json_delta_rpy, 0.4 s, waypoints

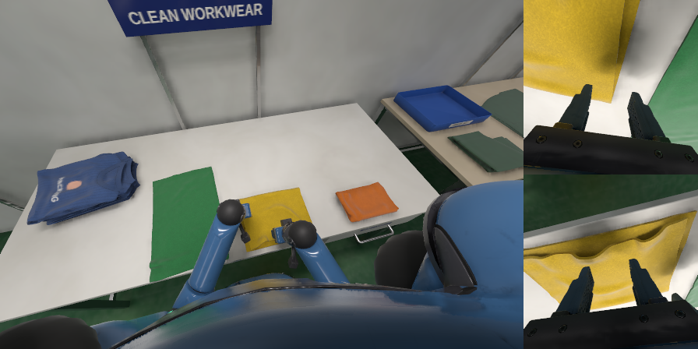R 304 -136 887, 35 8 -93, -2 100 8, 52. L 409 6 898, 37 -9 -93, 1 100 -10, 52. Base. Head -12 55. Camera 101 -15 1596, 56 -12 -82, -21 -98 0

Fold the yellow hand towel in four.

{"right": {"position": {"x": 7.4, "y": -2.1, "z": -5.3}, "rotation": {"roll": -1.8, "pitch": 5.2, "yaw": -0.1}}, "left": {"position": {"x": 39.3, "y": -53.3, "z": -5.3}, "rotation": {"roll": 1.5, "pitch": 6.5, "yaw": -0.4}, "grip": 0.55}, "base": {"forward": -0.1, "left": 0.1, "turn_left": 0.0}}
